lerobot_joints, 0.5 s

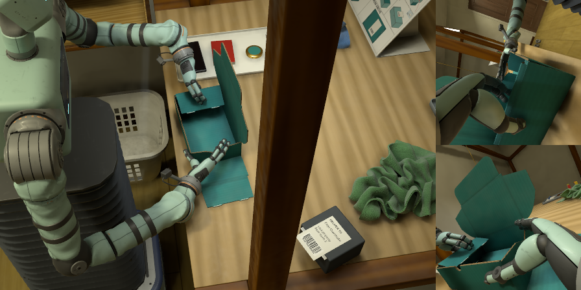R joints 2 18 -23 99 113 -35 -6, 399 -27 862, -3 98 -19, 98 7 19, 81, tips 14 -1 104, 20 111 92, 3 118 96. L joints 11 38 -13 107 105 -69 -64, 431 168 864, 44 -32 -84, 6 94 -33, 43, tips 12 -12 104, 18 -70 105, 4 -65 105. Torso joints 274. Base. Camera 309 -953 2082, 9 60 -79, 99 -17 -1
{"right_j1.pos": 2.2, "right_j2.pos": 18.1, "right_j3.pos": -23.0, "right_j4.pos": 98.8, "right_j5.pos": 112.6, "right_j6.pos": -35.2, "right_j7.pos": -5.5, "right_grip.pos": 100, "right_thumb_x.pos": 14.2, "right_thumb_y.pos": -1.2, "right_thumb_z.pos": 104.1, "right_index_x.pos": 20.5, "right_index_y.pos": 110.6, "right_index_z.pos": 91.9, "right_middle_x.pos": 2.6, "right_middle_y.pos": 118.4, "right_middle_z.pos": 96.0, "left_j1.pos": 11.3, "left_j2.pos": 37.6, "left_j3.pos": -12.6, "left_j4.pos": 107.2, "left_j5.pos": 104.7, "left_j6.pos": -69.3, "left_j7.pos": -64.5, "left_grip.pos": 53, "left_thumb_x.pos": 12.2, "left_thumb_y.pos": -12.4, "left_thumb_z.pos": 104.4, "left_index_x.pos": 18.0, "left_index_y.pos": -70.0, "left_index_z.pos": 105.0, "left_middle_x.pos": 3.6, "left_middle_y.pos": -65.4, "left_middle_z.pos": 104.7, "t1.pos": 274.4, "forward.pos": 0.0, "left.pos": 0.0, "turn_left.pos": 0.0}

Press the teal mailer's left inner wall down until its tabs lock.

{"right_j1.pos": 2.4, "right_j2.pos": 18.3, "right_j3.pos": -23.2, "right_j4.pos": 98.6, "right_j5.pos": 112.4, "right_j6.pos": -35.0, "right_j7.pos": -4.8, "right_grip.pos": 100, "right_thumb_x.pos": 14.1, "right_thumb_y.pos": 0.9, "right_thumb_z.pos": 104.1, "right_index_x.pos": 21.0, "right_index_y.pos": 111.7, "right_index_z.pos": 90.3, "right_middle_x.pos": 3.6, "right_middle_y.pos": 118.4, "right_middle_z.pos": 94.0, "left_j1.pos": 9.8, "left_j2.pos": 35.8, "left_j3.pos": -15.5, "left_j4.pos": 111.9, "left_j5.pos": 83.3, "left_j6.pos": -66.1, "left_j7.pos": -56.4, "left_grip.pos": 43, "left_thumb_x.pos": 13.3, "left_thumb_y.pos": -18.7, "left_thumb_z.pos": 103.6, "left_index_x.pos": 17.8, "left_index_y.pos": -64.7, "left_index_z.pos": 105.0, "left_middle_x.pos": 3.6, "left_middle_y.pos": -62.0, "left_middle_z.pos": 104.8, "t1.pos": 274.2, "forward.pos": -0.1, "left.pos": 0.0, "turn_left.pos": 0.0}
